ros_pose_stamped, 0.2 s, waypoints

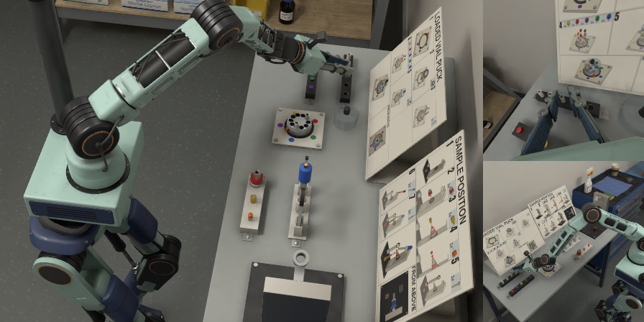R 596 536 74, 73 40 -55, 48 -88 0, 23. Base. Camera 492 -1057 1536, -7 63 -77, 99 13 2
pose: {position: {x: 0.5956, y: 0.5364, z: 0.0736}, orientation: {x: -0.852, y: -0.219, z: -0.460, w: 0.119}}
gripper: {position: 0.0233}
base: {forward: 0.0000, left: 0.0000, turn_left: 0.000}

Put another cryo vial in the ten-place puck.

pose: {position: {x: 0.6021, y: 0.5502, z: 0.0576}, orientation: {x: -0.848, y: -0.224, z: -0.463, w: 0.124}}
